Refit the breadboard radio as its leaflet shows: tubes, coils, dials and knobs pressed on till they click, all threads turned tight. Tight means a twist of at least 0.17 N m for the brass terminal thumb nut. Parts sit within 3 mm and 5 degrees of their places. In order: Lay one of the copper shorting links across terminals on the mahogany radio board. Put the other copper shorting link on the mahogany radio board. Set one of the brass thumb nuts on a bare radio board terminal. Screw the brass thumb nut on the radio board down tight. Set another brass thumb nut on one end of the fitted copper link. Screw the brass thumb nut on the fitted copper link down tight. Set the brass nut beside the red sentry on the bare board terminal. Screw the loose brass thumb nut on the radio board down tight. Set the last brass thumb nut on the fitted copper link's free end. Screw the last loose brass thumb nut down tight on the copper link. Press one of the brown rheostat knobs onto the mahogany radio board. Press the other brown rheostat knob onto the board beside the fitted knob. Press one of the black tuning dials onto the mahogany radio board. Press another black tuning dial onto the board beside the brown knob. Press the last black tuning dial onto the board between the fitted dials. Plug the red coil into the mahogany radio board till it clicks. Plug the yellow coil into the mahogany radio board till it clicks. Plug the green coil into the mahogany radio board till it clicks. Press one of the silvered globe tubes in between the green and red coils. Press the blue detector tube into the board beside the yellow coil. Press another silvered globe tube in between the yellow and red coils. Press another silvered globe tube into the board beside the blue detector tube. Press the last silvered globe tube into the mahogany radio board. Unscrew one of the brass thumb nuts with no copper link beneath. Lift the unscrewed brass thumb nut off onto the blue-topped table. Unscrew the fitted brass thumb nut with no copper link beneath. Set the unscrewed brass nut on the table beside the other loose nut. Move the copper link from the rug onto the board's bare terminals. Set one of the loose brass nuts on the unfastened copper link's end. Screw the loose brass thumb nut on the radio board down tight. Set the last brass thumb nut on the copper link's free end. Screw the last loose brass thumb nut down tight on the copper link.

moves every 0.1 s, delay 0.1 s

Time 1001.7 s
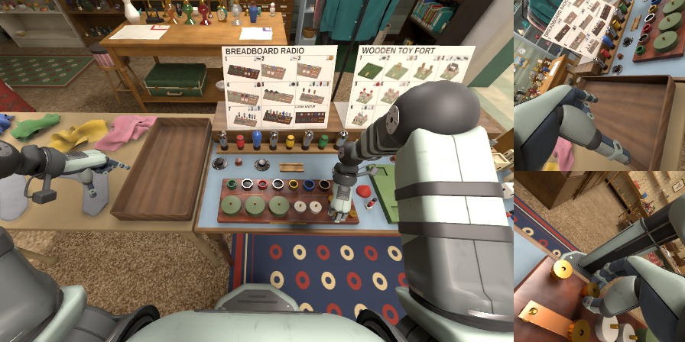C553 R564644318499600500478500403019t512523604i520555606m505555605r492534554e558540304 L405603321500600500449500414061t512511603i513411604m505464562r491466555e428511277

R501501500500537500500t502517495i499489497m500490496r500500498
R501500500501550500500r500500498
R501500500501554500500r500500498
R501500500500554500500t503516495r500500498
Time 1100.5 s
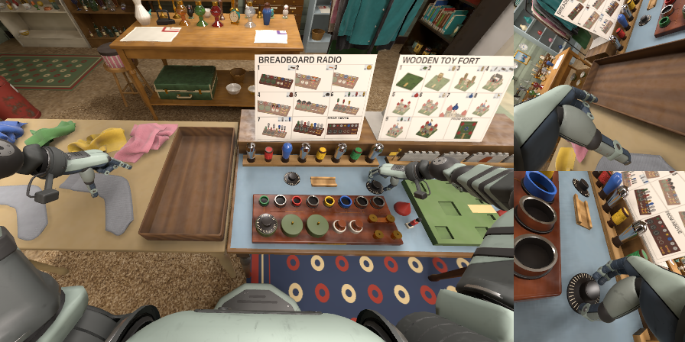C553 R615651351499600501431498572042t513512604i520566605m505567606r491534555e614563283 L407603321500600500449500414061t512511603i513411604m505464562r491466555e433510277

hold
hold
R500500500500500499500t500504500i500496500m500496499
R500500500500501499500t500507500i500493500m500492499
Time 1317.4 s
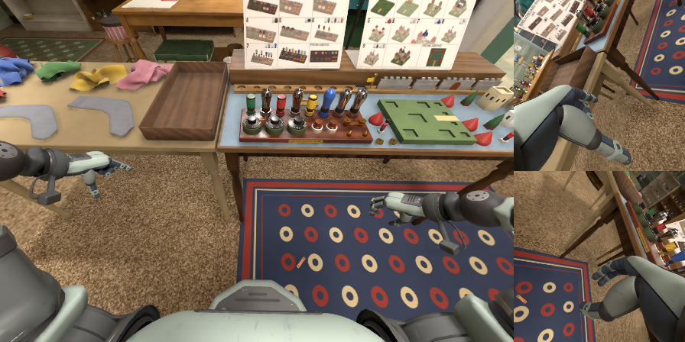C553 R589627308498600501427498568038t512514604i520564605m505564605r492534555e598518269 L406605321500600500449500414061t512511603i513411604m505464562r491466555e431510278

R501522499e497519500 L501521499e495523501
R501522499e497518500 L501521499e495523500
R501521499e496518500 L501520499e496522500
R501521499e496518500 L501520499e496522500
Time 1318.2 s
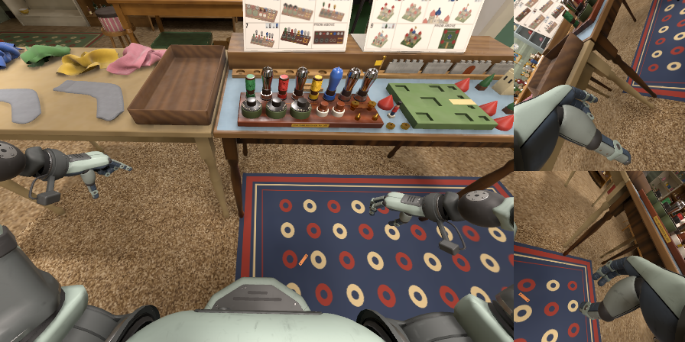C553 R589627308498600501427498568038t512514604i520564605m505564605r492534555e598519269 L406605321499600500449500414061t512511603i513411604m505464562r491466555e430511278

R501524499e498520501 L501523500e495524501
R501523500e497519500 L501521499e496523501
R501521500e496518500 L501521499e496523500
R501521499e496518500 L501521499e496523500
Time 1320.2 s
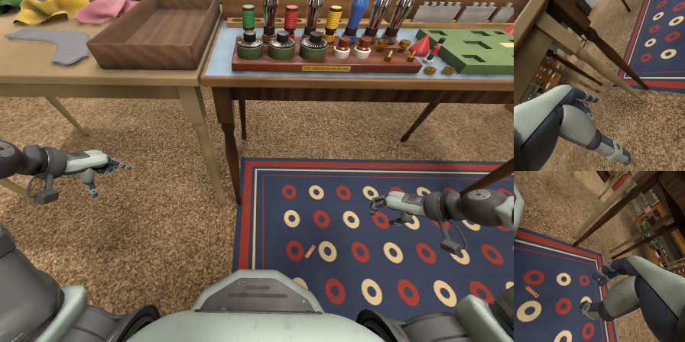C553 R589626308498600501427498568038t512514604i520564605m505564605r492534555e597517269 L406604321500600500449500414061t512511603i513411604m505464562r491466555e430510277

R500507500e497504500 L501506499e496507500
R500504500
hold
hold
R501503499 L501503500
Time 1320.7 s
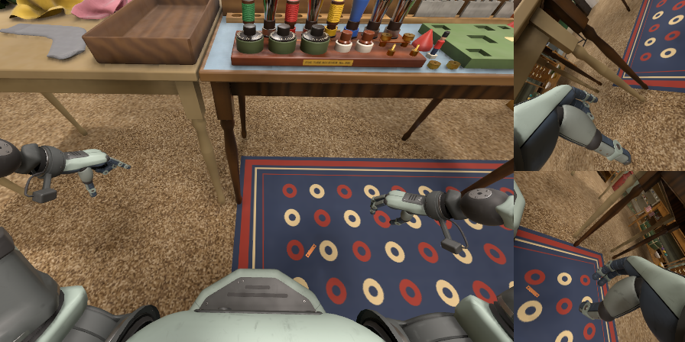C553 R589625308498600501427498568038t512514604i520564605m505564605r492534555e597518268 L406603321500600500449500414061t512511603i513411604m505464562r491466555e431511277

R501507499e497504500 L501507499e496508501
R501514500e497511500 L500513499e496515501
R501521500e497517500 L500519499e496521501
R500526500e499521501 L501524500e495524502
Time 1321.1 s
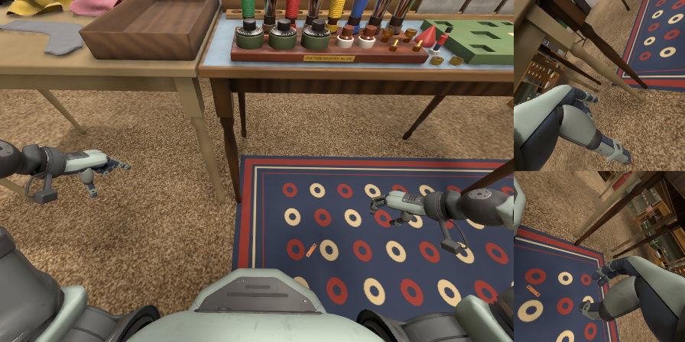C553 R589626308498600501427498568038t512514604i520564605m505564605r492534555e597517268 L406604321500600500449500414061t512511603i513411604m505464562r491466555e431510277

R500528499e500523503 L501528500e494526503
R501526499e499521502 L501525499e495524502
R501523500e498520500 L500522499e496523501
R501522500e497519499 L501520499e497523500
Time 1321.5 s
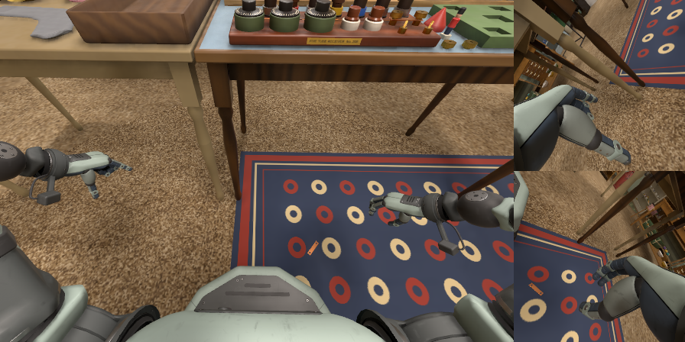C553 R589627308498600501427498568038t512514604i520564605m505564605r492534555e598519269 L406605321500600500449500414061t512511603i513411604m505464562r491466555e430512278

R500522500e496519499 L501522500e497523500
R500523499e497519500 L501522499e496524501
R500522499e497519500 L500521499e496523501
R501522500e497518500 L500521499e496522500
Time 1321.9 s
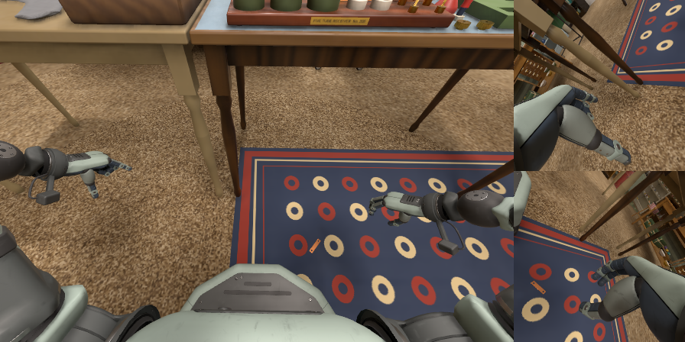C553 R589627308498600501427498568038t512514604i520564605m505564605r492534555e598519269 L406605321500600500449500414061t512511603i513411604m505464562r491466555e430512278

R501522500e497519500 L501521500e496522500
R501522500e497519500 L501521500e497522500
R500520499e496517498 L501519500e498522500
R500515500e494513496 L500514499e499519498
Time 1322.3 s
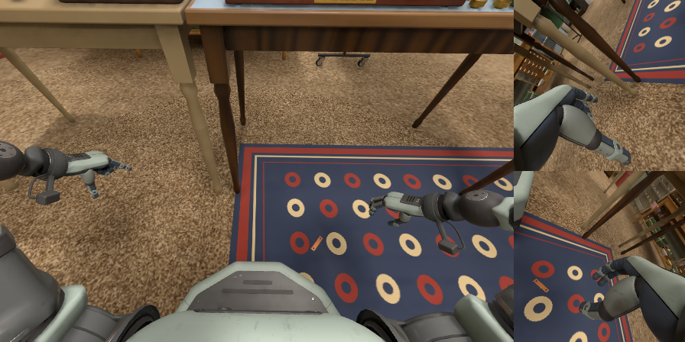C553 R589627308498600501427498568038t512514604i520564605m505564605r492534555e597518269 L406605321500600500449500414061t512511603i513411604m505464562r491466555e430510278

Re495507497 L500507499e498512498
R501503500
hold
L501502500
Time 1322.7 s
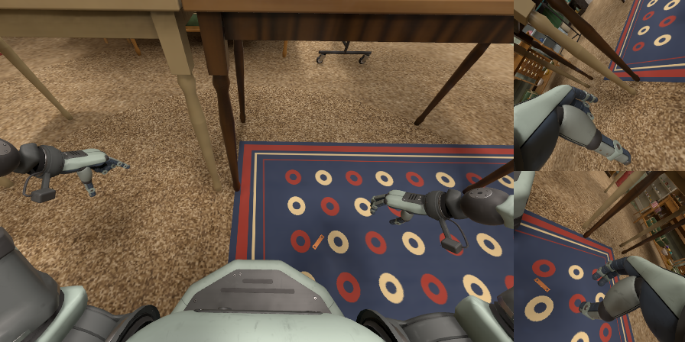C553 R589625308498600501427498568038t512514604i520564605m505564605r492534555e597518268 L406603321499600500449500414061t512511603i513411604m505464562r491466555e430511277

hold
hold
Rt500499500i499502500m500498500
Rt500493501i498509501m499488493
Rt500484501i495518501m499478480
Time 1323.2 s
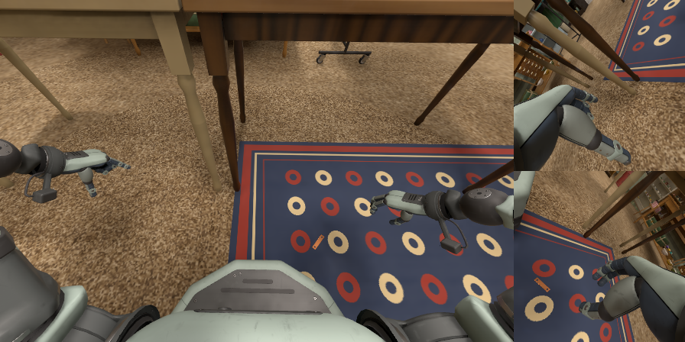C553 R589625308498600501427498568038t512513604i520566605m505563605r492534555e597518268 L406603321500600500449500414061t512511603i513411604m505464562r491466555e430511277

Rt500479499i495520499m500476466
Rt501483498i495514497m501485466
Rm501495480
Rm500499492
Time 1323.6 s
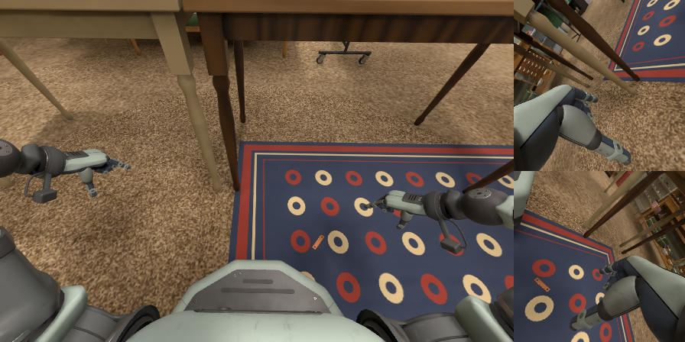C553 R589625308498600501427498568057t513492604i514586605m505537567r492534555e597518268 L406603321500600500449500414061t512511603i513411604m505464562r491466555e430511277

Rm500500497
Ri500499500
R498507500t500503501i500495500
R495516501500499500500t500507501i500493496
R491528503t500509498i500492491
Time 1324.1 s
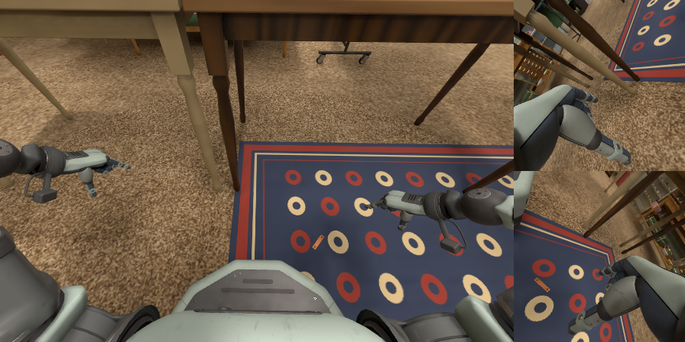C553 R588627308498600501427498568055t513491604i513581606m505537562r492534555e598520270 L406603321500600500449500414061t512511603i513411604m505464562r491466555e430511277

R487537505t500510493i500493488
R484544506t500510488i500494488
R483549506t500510488i500493493
R482552506t500510492i500491497
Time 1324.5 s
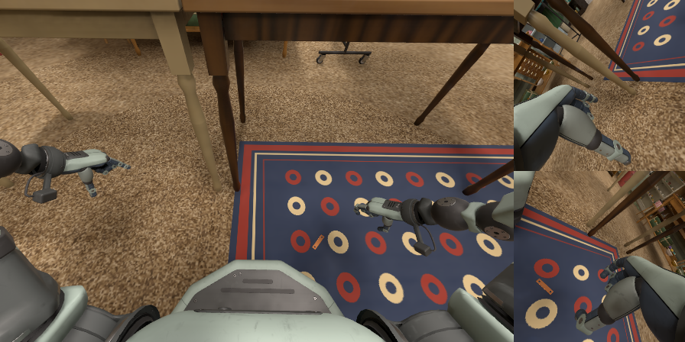C553 R583640310498600501427498568037t513504598i513571595m505537562r492534555e601529278 L406603321500600500449500414061t512511603i513411604m505464562r491466555e430511277

R481553506t500511497i501491500
R481552507t501509499i501495500
R481553507t500504500i500496500
R482552506i500498500
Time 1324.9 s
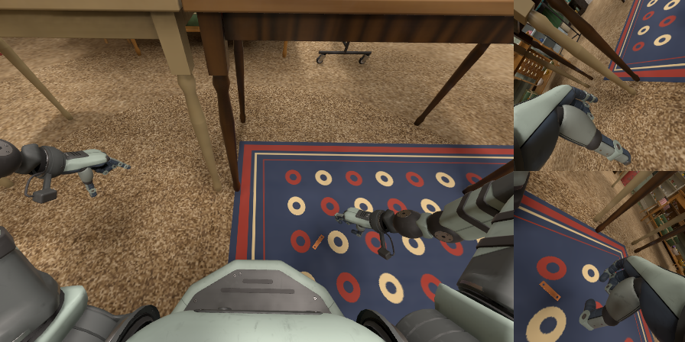C553 R576662313499600501427499568020t514516591i514561592m505537562r492534555e604549289 L406603321500600500449500414061t512511603i513411604m505464562r491466555e430511277

R483550506
R487546504t500502500
R492541502t500501499i500498499
R496536501t501500500i500501500
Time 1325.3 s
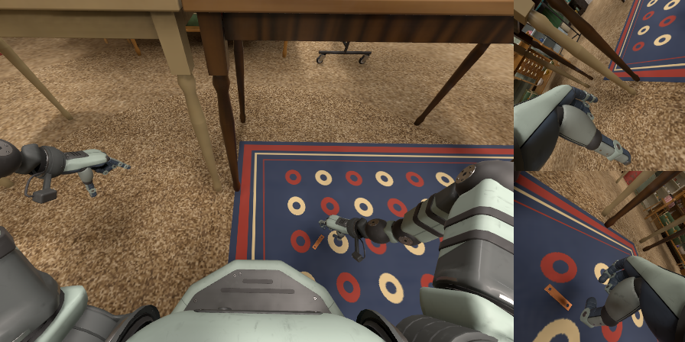C553 R569683315499600500427499568017t513518591i514559592m505537562r492534555e601570296 L406603321500600500449500414061t512511603i513411604m505464562r491466555e430511277

R499531501t501501500i500501500
R500525500i500501500
R500519500t500501500
R500511500
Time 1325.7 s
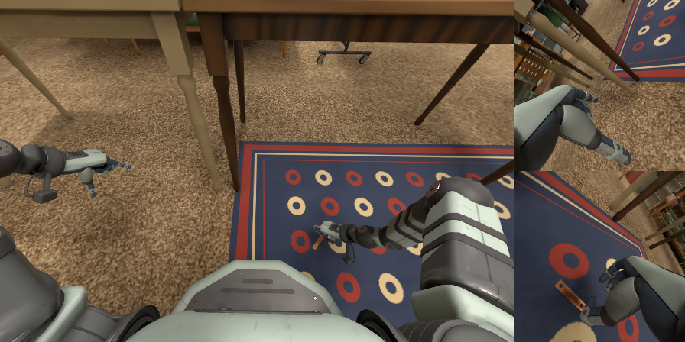C553 R569697316499600501427499568016t514519591i514560591m505537562r492534555e598585296 L406603321500600500449500414061t512511603i513411604m505464562r491466555e430511277

hold
hold
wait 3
R501501501
hold
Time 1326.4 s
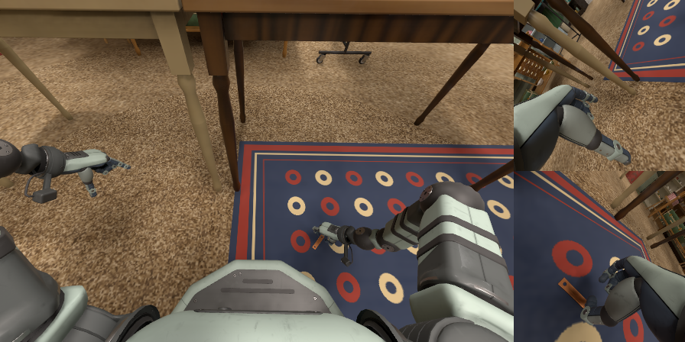C553 R569698316499600501427499568016t514520591i514560591m505537562r492534555e598586296 L406603321500600500449500414061t512511603i513411604m505464562r491466555e430511277

hold
R500507500
R500514500
R499517500
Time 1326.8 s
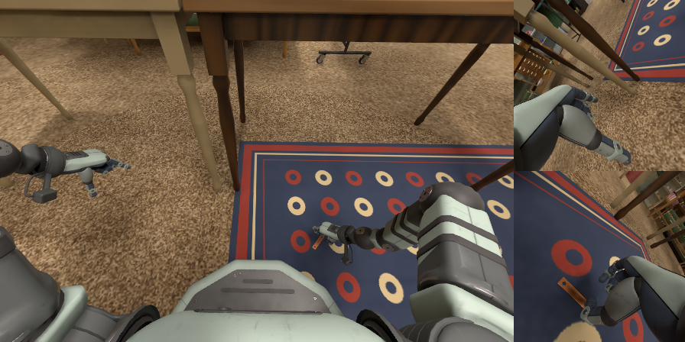C553 R569699316499600501427499569016t514520591i514560591m505537562r492534555e598587296 L406603321500600500449500414061t512511603i513411604m505464562r491466555e430511277

R499516500500500499500
R500516500
R500516500
R500516500
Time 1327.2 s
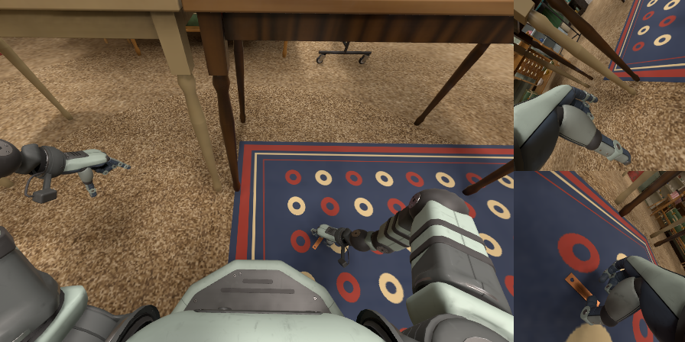C553 R569706316500600501427500569016t514520591i514560591m505537562r492534555e596593296 L406603321500600500449500414061t512511603i513411604m505464562r491466555e430511277

R500515501
R500510500
hold
hold
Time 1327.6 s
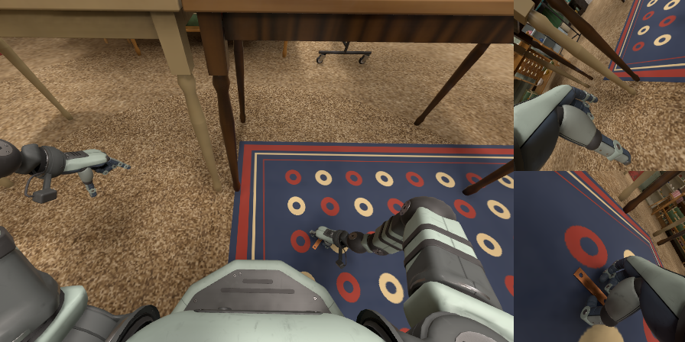C553 R569711316500600500427500568016t514520591i514560591m505537562r492534555e594598295 L406603321500600500449500414061t512511603i513411604m505464562r491466555e430511277

R500504501
R500506501
R500506501500499501500
hold
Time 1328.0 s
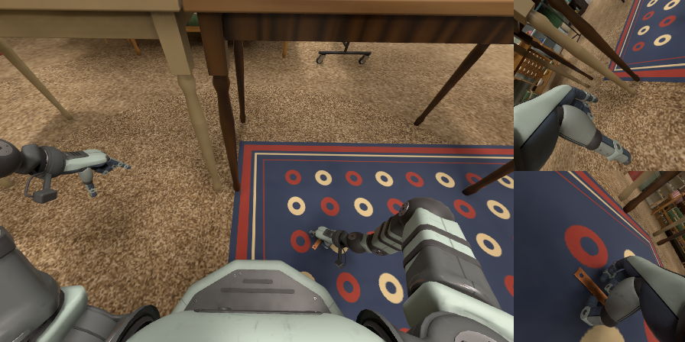C553 R569712317500600501427500568016t514519590i514559590m505537562r492534555e594599295 L406603321500600500449500414061t512511603i513411604m505464562r491466555e430511277

R500505500500500500500i499501502
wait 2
Rt500501501i500500502
Rt500504501i500497502
Ri500496501
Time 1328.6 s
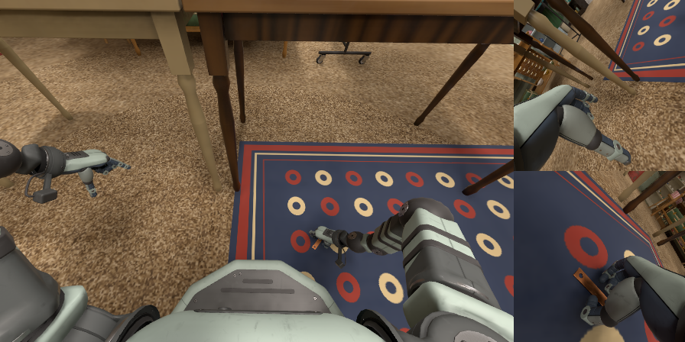C553 R569712317500600501427499568014t514520590i514557591m505537562r492534555e594599294 L406603321500600500449500414061t512511603i513411604m505464562r491466555e430511277

Rt500504500i500496501
Rt500503500i500496501
Rt500503501i500496501
Rt500503501i500496501
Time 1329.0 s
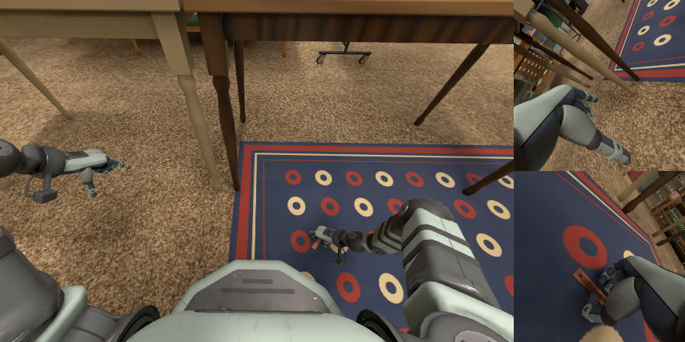C553 R569712317499600501427499568009t514523590i515553591m505536562r492534555e594599294 L406603321500600500449500414061t512511603i513411604m505464562r491466555e430511277

Rt500503501i500496501
Rt500503500i500496501
Rt500499500i500500501
Rt500502499i500498499m500500499
Rt501503499i501497499m500500497r500500498
hold
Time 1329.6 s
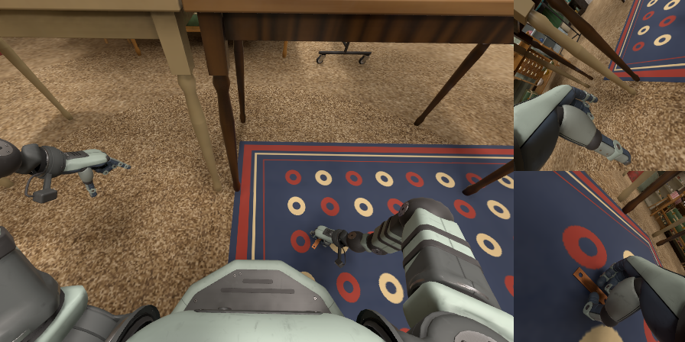C553 R569712317499600501427499568006t514525590i515550591m505536562r492534555e594599294 L406603321500600500449500414061t512511603i513411604m505464562r491466555e430511277

Rm500500497r500500498
Rt500503499m500500497r500500498
hold
Rm500500497r500500498
hold
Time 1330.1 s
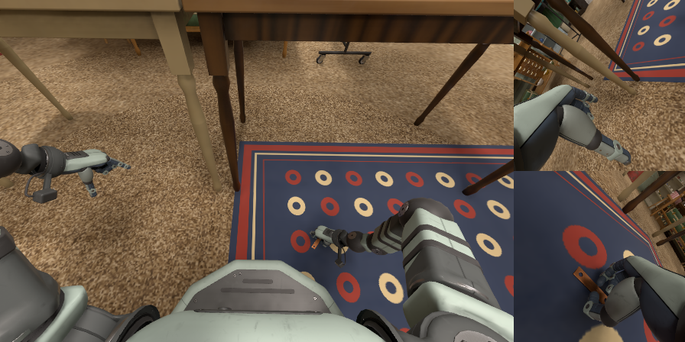C553 R569712317499600501427499568005t515526590i516550591m505537557r492534551e594599294 L406603321500600500449500414061t512511603i513411604m505464562r491466555e430511277

Rm500500498r500500498
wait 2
R501501497m500501499r500501499
R501498497
R501494499t500504499i500496499r500501499
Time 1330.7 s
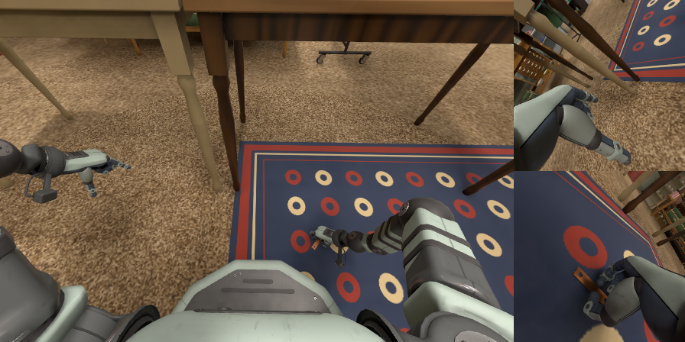C553 R569711317500600501427499568005t515526590i516550591m505537554r492535549e594599294 L406603321500600500449500414061t512511603i513411604m505464562r491466555e430511277

R501492500i500495498
R501491500
R500492500
hold
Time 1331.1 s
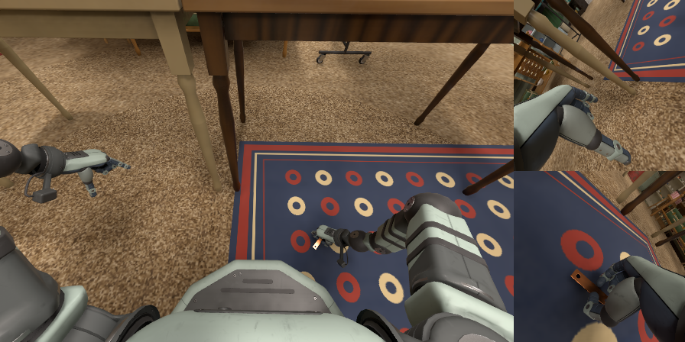C553 R569707317500600501427499568006t514525591i515549592m505538554r492536548e595595295 L406603321500600500449500414061t512511603i513411604m505464562r491466555e430511277

R500499500
hold
hold
R502496500500502500500
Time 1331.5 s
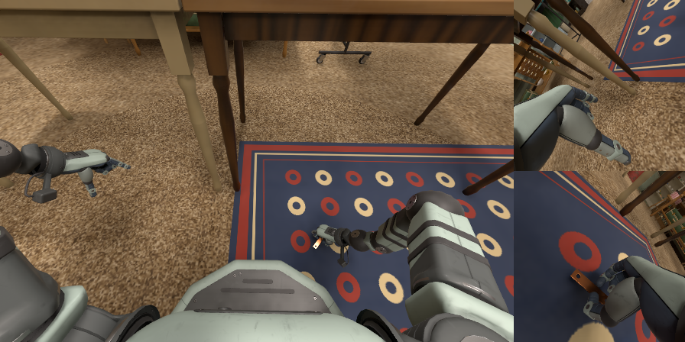C553 R569706316500600501427499568006t514525591i515549592m505538554r492536548e595594296 L406603321500600500449500414061t512511603i513411604m505464562r491466555e430511277

R503489500500504500500
R505482501501506500500
R507476501500508500500
R509469501500511501500e517467495
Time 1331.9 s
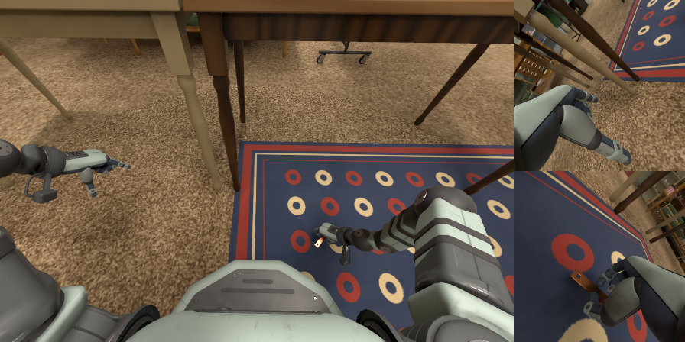C553 R570701317500600501432499573006t514525591i515549592m505538554r492536548e597589296 L406603321500600500449500414061t512511603i513411604m505464562r491466555e430511277

R511464500500512501500
R512461500500513500500
R512458501500514500500
R513455501500516500500
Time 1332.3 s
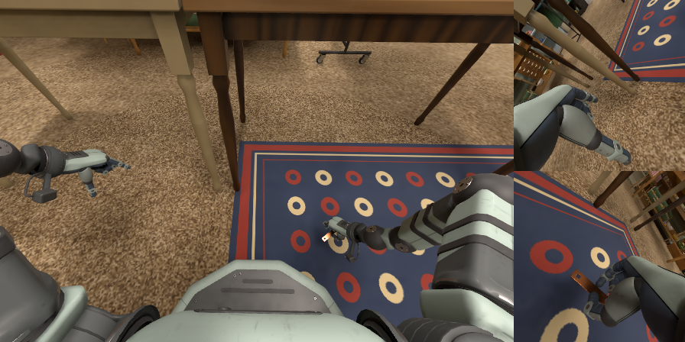C553 R574684317499600501446499584006t514525591i515549592m505538554r492536548e604574293 L406603321500600500449500414061t512511603i513411604m505464562r491466555e430511277

R514454501500516500500
R514453501500516500500
R514453501500516500500
R513454501500515500500
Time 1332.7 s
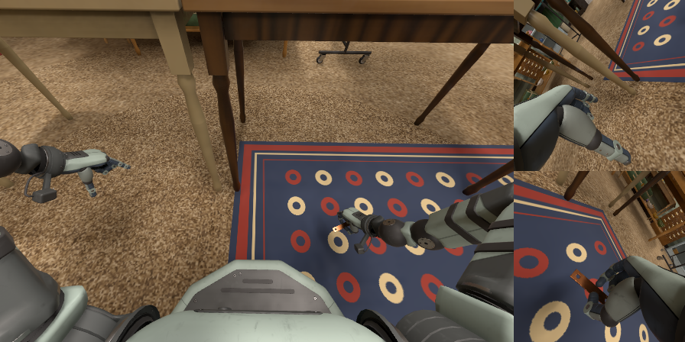C553 R580662317499600501470498595006t514525591i515549592m505538554r492536548e610550283 L406603321500600500449500414061t512511603i513411604m505464562r491466555e430511277

R513456501500515500500
R512458500500514500500
R512462500500513500500
R510468501499511500500
